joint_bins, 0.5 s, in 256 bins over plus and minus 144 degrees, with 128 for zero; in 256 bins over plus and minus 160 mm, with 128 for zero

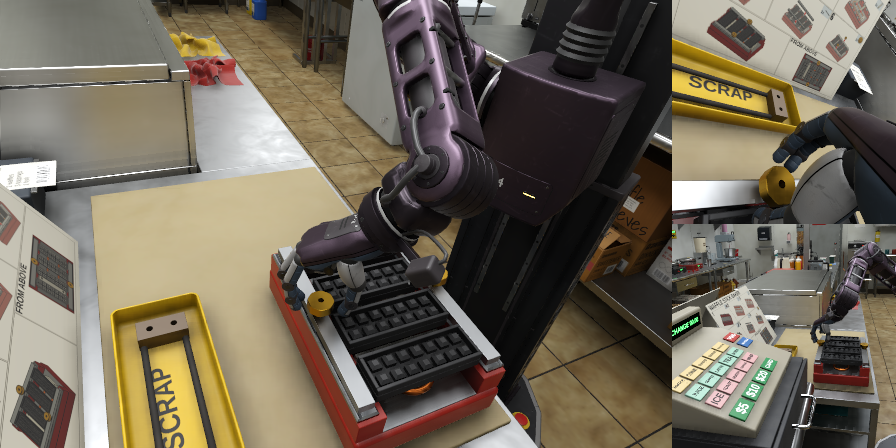R joints 130 -2 -135 86 108 -78 126, 532 -19 116, 0 0 -100, 54 -84 0, 39, tips 12 14 104, 20 65 105, 6 65 105, -9 35 53, -18 33 48. Torso joints 536. Base. Camera 797 207 484, -62 -51 -60, -70 71 11

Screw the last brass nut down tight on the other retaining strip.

125 147 137 144 104 145 97 122 128 128 128 128 128 128 128 128 128 128 127 130 128 128 129 129 128 128 128
